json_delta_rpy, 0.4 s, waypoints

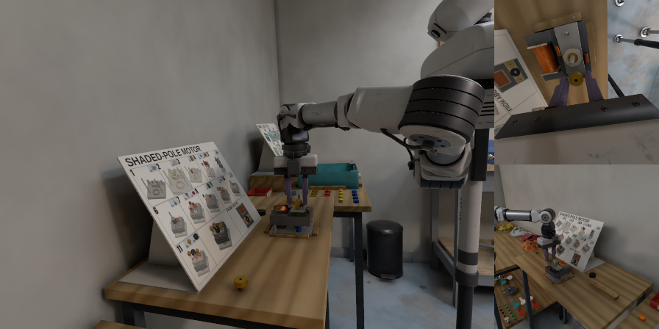R 587 64 99, 1 0 -100, -100 -2 -1, 31. Base. Camera 470 806 304, 32 -94 -13, -95 -31 -7

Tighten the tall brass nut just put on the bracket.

{"arm": {"position": {"x": 0.2, "y": -0.5, "z": 0.0}, "rotation": {"roll": 0.0, "pitch": 0.2, "yaw": -1.0}, "grip": 0.13}, "base": {"forward": -0.1, "left": 0.0, "turn_left": 0.0}}
